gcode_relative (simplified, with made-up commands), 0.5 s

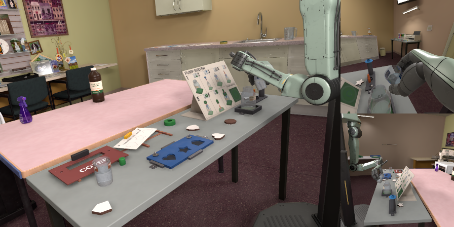R 134 -398 175, -8 -65 -75, -94 -21 28, 46, tips 20 21 149, 27 85 150, 5 86 150, -16 81 145. Base. Camera 480 940 458, 9 -95 -31, -99 -6 -9

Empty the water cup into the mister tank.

G91 G1 X-10.8 Y-2.0 Z-20.4 A2.8 B5.8 C-1.7 S31.2
